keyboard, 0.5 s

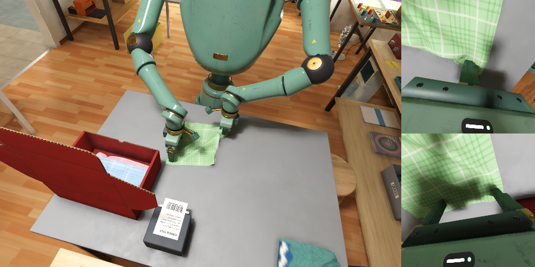R -56 771 524, 0 100 0, -23 0 -97, 110. L 155 771 620, -1 100 -1, 25 1 97, 0. Base. Camera 784, 5 79 62, 100 -6 0

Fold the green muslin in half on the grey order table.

L> d12 s4
